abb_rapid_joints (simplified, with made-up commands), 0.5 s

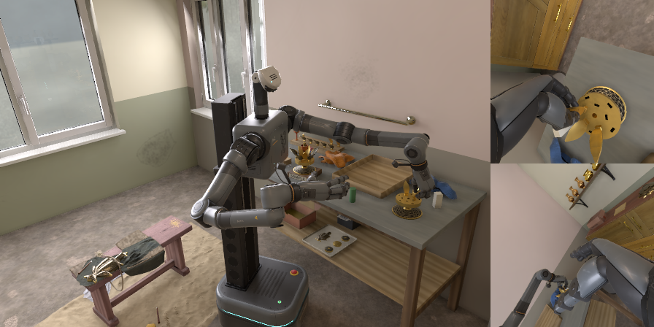R joints -22 51 36 111 -50 55 -154, 440 -343 365, 20 98 -6, 98 -20 -2, 96, tips 17 -10 123, 28 100 125, 6 105 125, -18 104 121. L joints 74 17 -30 33 -145 83 148, 716 113 117, -14 56 -82, -67 56 49, 4, tips 17 -37 123, 25 -59 124, 6 -57 123, -14 -43 56. Torso joints 574. Base. Camera 692 -1453 933, -42 81 -41, 90 43 -7
T_ROB_R: MoveAbsJ [-21.9,50.6,35.9,111.4,-50.2,55.5,-154.3], v10, fine, tool0;
T_ROB_R: g_MoveTo 96.0;
T_ROB_R: Set_thumb [16.7,-10.4,122.6];
T_ROB_R: Set_index [28.4,99.7,125.5];
T_ROB_R: Set_middle [5.6,104.7,124.9];
T_ROB_R: Set_ring [-17.7,104.3,121.1];
T_ROB_L: MoveAbsJ [73.7,17.3,-30.4,32.7,-144.9,83.1,148.0], v10, fine, tool0;
T_ROB_L: g_MoveTo 4.2;
T_ROB_L: Set_thumb [17.0,-37.1,122.8];
T_ROB_L: Set_index [24.6,-59.0,124.2];
T_ROB_L: Set_middle [5.6,-56.6,123.3];
T_ROB_L: Set_ring [-13.5,-42.5,56.2];
Set_torso [574.5];
Set_base [0.0,0.0,0.0];

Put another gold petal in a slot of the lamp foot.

T_ROB_R: Set_thumb [16.9,-11.1,122.1];
T_ROB_R: Set_index [28.7,104.1,123.8];
T_ROB_R: Set_ring [-18.0,104.8,121.1];
T_ROB_L: MoveAbsJ [74.8,16.8,-30.2,31.2,-145.0,82.8,147.6], v20, fine, tool0;
T_ROB_L: g_MoveTo 23.1;
T_ROB_L: Set_thumb [17.0,-27.1,123.8];
T_ROB_L: Set_index [25.5,-66.8,124.3];
T_ROB_L: Set_middle [5.6,-66.5,124.4];
T_ROB_L: Set_ring [-13.4,-40.6,65.6];
